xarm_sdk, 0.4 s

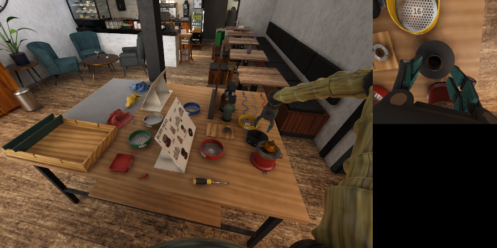R 746 -728 140, 7 -1 -100, -77 -64 -5, 68. Base. Head -16 40. Camera 133 -24 818, 74 -21 -64, -27 -96 0
arm.set_servo_cartesian([746.0, -728.3, 140.5, -177.3, -2.8, -50.5])
arm.set_gripper_position(515)
base.move(0.0, 0.0, 0.0)
head.move(-15.9, 40.0)

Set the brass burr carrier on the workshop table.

arm.set_servo_cartesian([715.7, -717.4, 204.4, -171.4, -10.1, -41.4])
